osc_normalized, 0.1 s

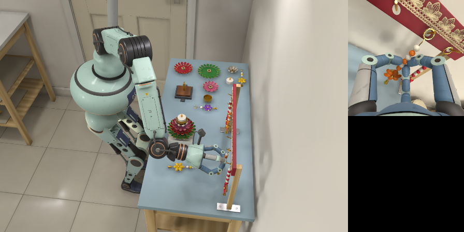R 558 -466 181, 98 5 -20, 6 -100 2, 9, tips 0 -16 132, 9 5 132, -10 6 132. Base. Camera 507 -1154 1145, -14 67 -73, 98 19 -1

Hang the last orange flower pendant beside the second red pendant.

[0.000, 0.000, 0.000, 0.000, 0.000, 0.000, 0.87, 0.000, -0.013, 0.003, 0.007, 0.010, 0.003, -0.004, 0.010, 0.002, 0.000, 0.000, 0.000]
